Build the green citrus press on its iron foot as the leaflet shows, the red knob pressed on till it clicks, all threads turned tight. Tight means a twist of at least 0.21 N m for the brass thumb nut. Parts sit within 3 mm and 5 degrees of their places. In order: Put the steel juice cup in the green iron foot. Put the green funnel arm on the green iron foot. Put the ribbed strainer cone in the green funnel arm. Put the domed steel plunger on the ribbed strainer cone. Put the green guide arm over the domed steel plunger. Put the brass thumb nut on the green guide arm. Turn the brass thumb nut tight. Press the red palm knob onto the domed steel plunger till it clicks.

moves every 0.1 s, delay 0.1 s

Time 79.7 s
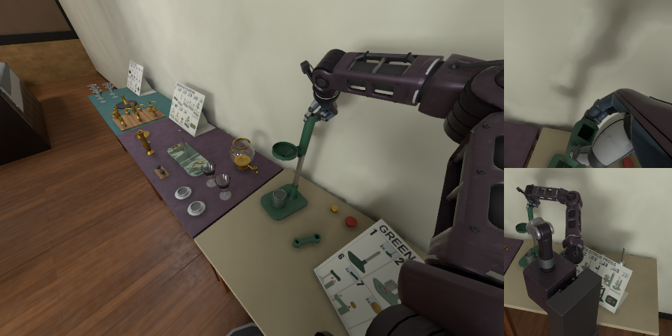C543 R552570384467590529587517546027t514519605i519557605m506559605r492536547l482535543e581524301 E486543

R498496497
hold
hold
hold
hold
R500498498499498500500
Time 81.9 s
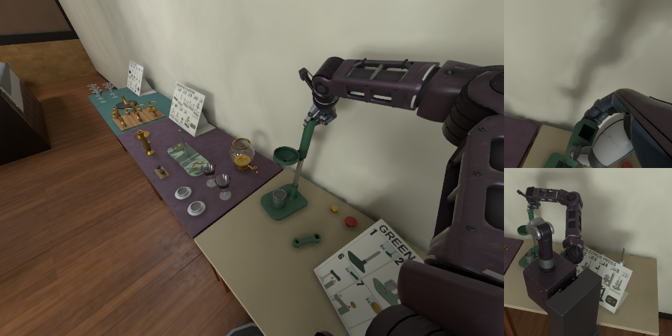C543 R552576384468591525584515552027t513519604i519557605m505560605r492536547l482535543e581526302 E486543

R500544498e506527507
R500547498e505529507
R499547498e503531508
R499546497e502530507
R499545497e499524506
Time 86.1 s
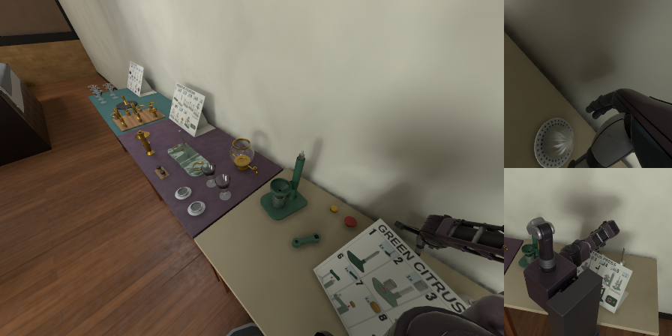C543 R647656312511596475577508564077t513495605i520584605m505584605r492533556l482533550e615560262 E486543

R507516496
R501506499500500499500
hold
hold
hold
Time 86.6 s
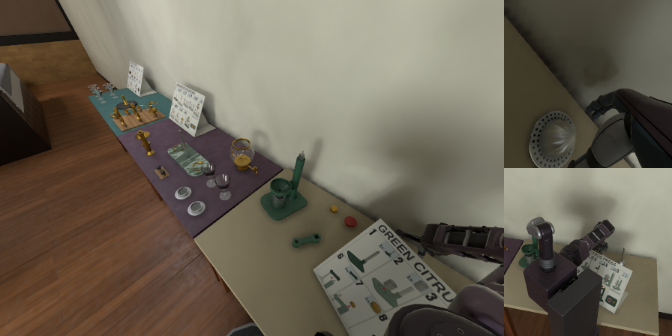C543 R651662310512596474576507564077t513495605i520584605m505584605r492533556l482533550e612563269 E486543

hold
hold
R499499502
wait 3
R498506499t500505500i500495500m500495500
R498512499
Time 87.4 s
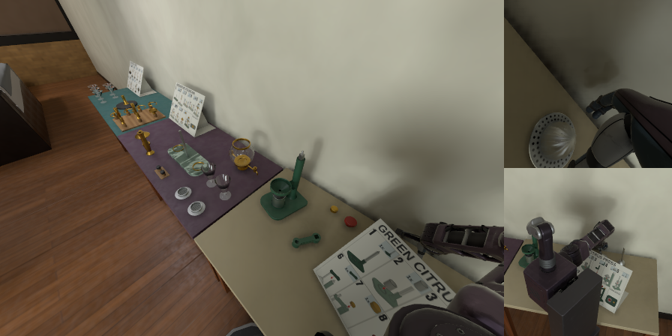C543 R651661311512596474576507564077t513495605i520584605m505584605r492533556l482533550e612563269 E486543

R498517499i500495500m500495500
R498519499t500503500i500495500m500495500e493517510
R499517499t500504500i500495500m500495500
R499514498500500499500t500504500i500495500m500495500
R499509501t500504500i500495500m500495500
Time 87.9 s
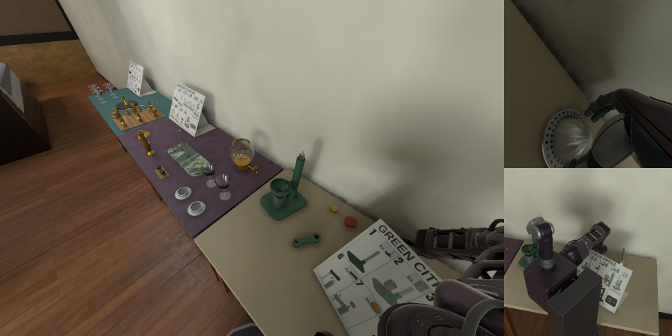C543 R651670310512596474576508564062t513501605i520575605m505576605r492533556l482533550e609569274 E486543

R499505500t500504500i500495500m500495500
Rt500504500i500495500m500495500
R498500499t500504500i500495500m500495500
Rt500504500i500495500m501495500
Rt500499500i500499500m501500500
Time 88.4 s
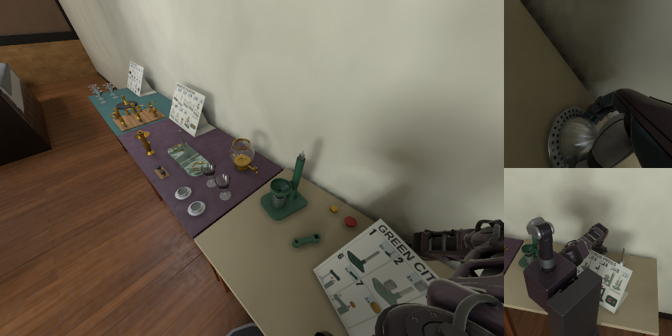C543 R651673310513596475576507564050t513507605i519569605m505569605r492533556l482533550e608572276 E486543

Rt500504500i500499500m500498499
R499500500t500509500i500497500m500496499r500500498l500500498
Rt501513499i500495500m500494499
Rr500500497
Rt501513499i500494500m500494499l500500498
Ri500493499r500500498
Rr500500498l501500498
Ri500494499r500500498l501501498
hold
Rr500500498l500500498
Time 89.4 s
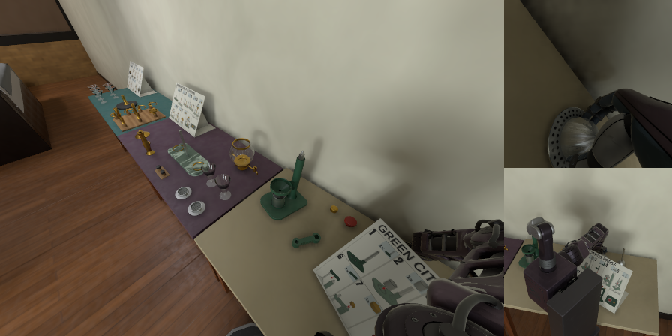C543 R651673310513596475576507564047t513508605i520567605m505567605r492533551l483534545e608572276 E486543

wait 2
Rr500501499l500501499
hold
R499498500
R499496500r499501499l500501499
R499490499
R498481499
R498465499
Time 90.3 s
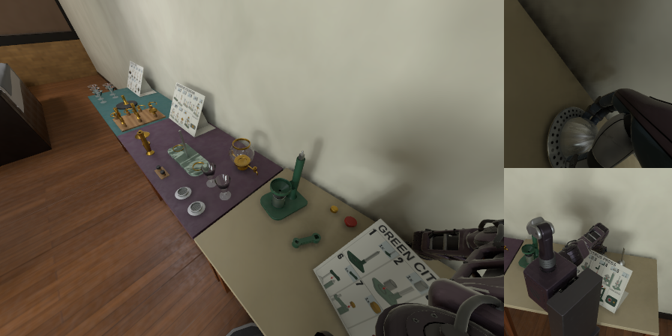C543 R650671310513596474576507564047t513508605i520567605m505567605r492535548l482535543e609570275 E486543

R497451499r500501499
R494441498
R489436498500498500500
R484433498500492500500
R480434499500486501500
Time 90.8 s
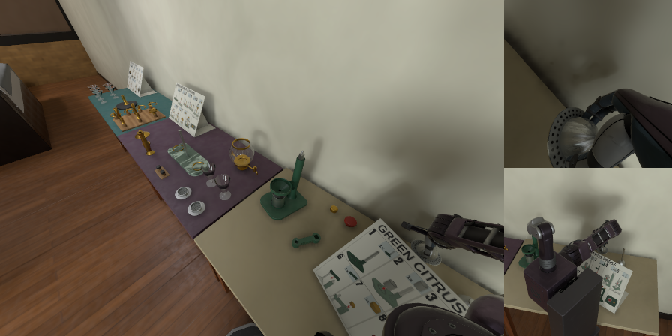C543 R648646310514596475576506565047t513508605i520567605m505567605r491536547l482535542e616556257 E486543

R474435500500481501500
R468439501499478500500
R461442504499475500500
R456447507499473500500e496487477
R450453512500470500500e497492484
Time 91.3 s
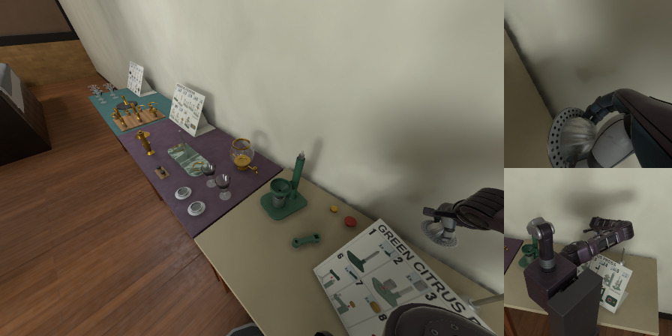C543 R635614311521596481551506586047t513508605i520567605m505567605r491536547l482535542e616544236 E486543

R445461515500468501500
R441470520500467501500
R439479523499466501500
R438487527499466500500
R438495529500466501500
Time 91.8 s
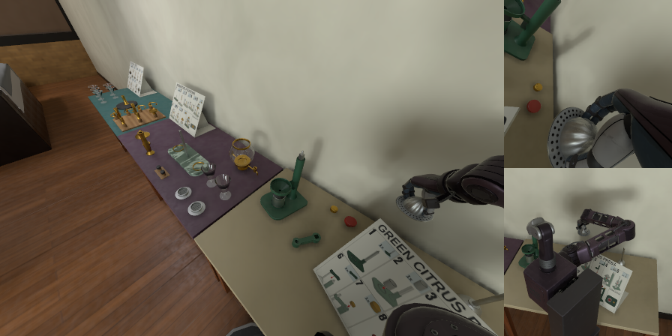C543 R608596319528596494497507600047t513508605i520567605m505567605r491536547l482535542e616542235 E486543

R440502531500466501500
R441508533500465501500
R443513535500466500500
R445517535500466500500
R446521536500467501500t502513499r500501500
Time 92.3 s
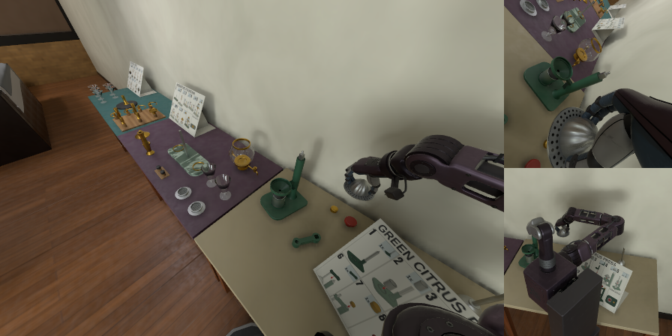C543 R578597336527596511441507580047t513508605i520567605m505567605r491536547l482535542e616549257 E486543

R448525537500468501500
R450529537501469500500
R453532537501471500500e470527550
R456534537501474500500e464524549
R458536537501476500500
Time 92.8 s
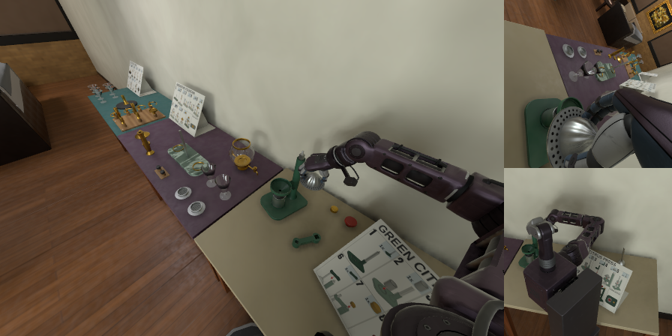C543 R552611355516596523407507536047t514508605i520567605m505567605r492536547l482535542e605564284 E486543

R463538534500479500500
R468538529500483500500
R477535522501489500500t499512499
R486529514501494499500
R494517506
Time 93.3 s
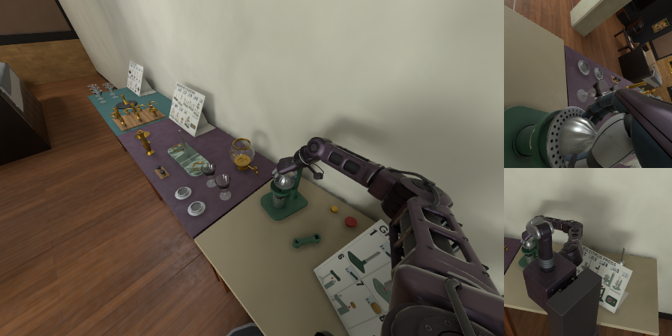C543 R534630371507596527400506502047t514508605i520567605m505567605r492536547l482535542e584576303 E486543

hold
R500499499501500500500
hold
hold
hold
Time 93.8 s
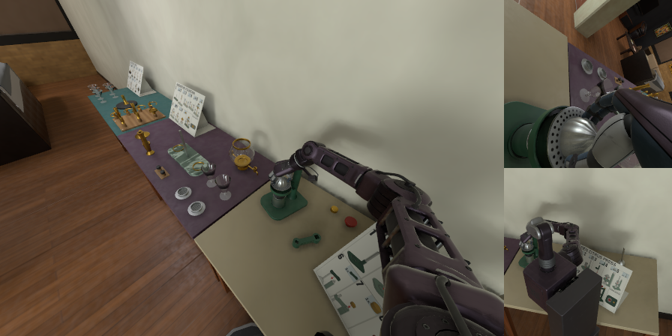C543 R533634374506596528400507500047t514508605i520567605m505567605r492536547l482535542e580579305 E486543

hold
hold
R500499497
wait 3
R501505498499500500500
R501510498498500501500
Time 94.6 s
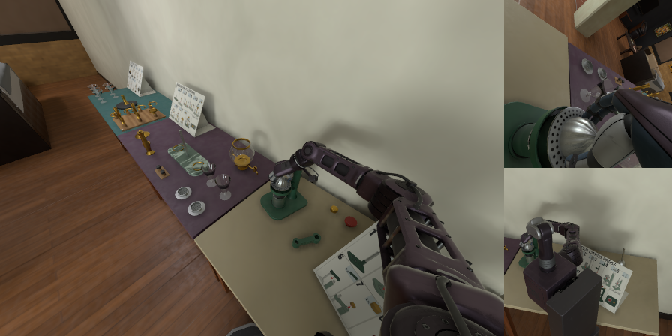C543 R533634373507596528400507500047t513508605i520567605m505567605r492536547l482535542e580579305 E486543

R501511498
R500509499
R499506499
R499504499
hold
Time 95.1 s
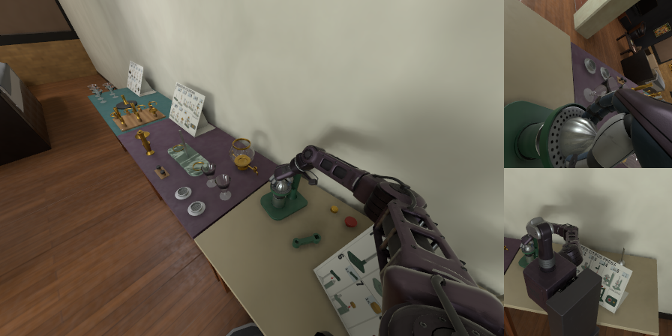C543 R533640373506596526400506500047t513508605i520567605m505567605r492536547l482535542e579581305 E486543

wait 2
Rt500506500i500497500m500497500
Rt501500500i500499500m500499500
Rt500498500i500502500m500502500
R499497499t500496500i500504500m500504500
R499489499t500490500i500512500m500513500r500500501l500499501
R500478498500501500500t500483498i500520499m500521500r500500503l500498504
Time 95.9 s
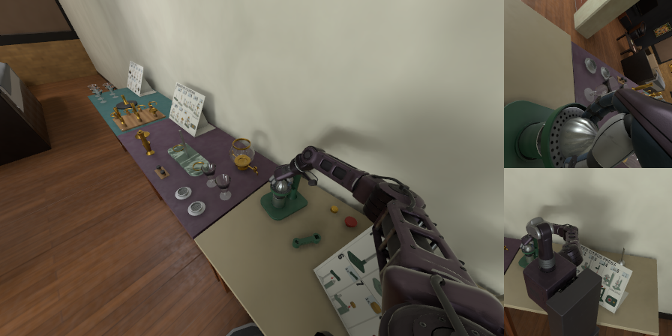C543 R534640373506596526400506500052t513505605i520569605m505569605r492536547l482535542e579582305 E486543

R503464494496508500500r500499503l500499503
R505455490493516501500t499492499r500498506l501498503
R509454484490523503500l501499504e526474489
R512458479488527504500r500500503
R514463476487530505500r500500502
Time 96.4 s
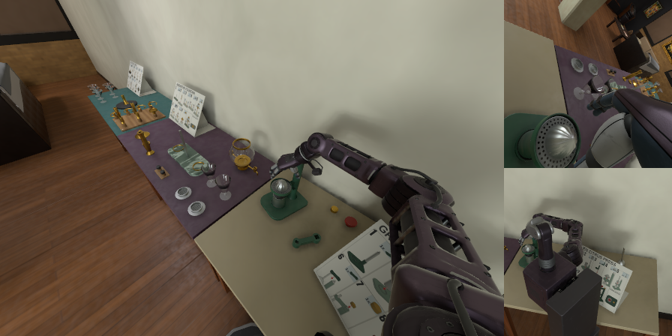C543 R536622369508598517402505519081t513489603i520589604m506590606r492534553l482533547e587573302 E486543

R515467476487530506500l500500501
R516469475488530508500l500500501
R517470474489529509500r500499501
R518469472490528510500
R518469470492526510500
